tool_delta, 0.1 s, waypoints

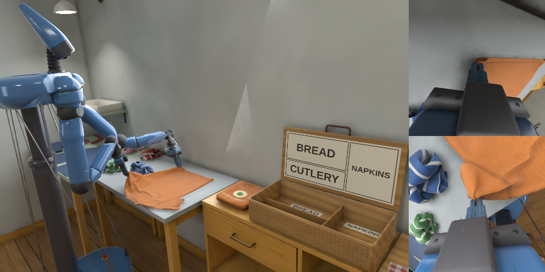R -527 656 1648, 17 96 23, 18 20 -96, 3. L -222 712 1851, 26 94 -21, 66 -33 -68, 4. Base. Camera 1547, -2 27 96, 100 7 0

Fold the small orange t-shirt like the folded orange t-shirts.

R525529477505511469498 L500516493507504500496 B500500500
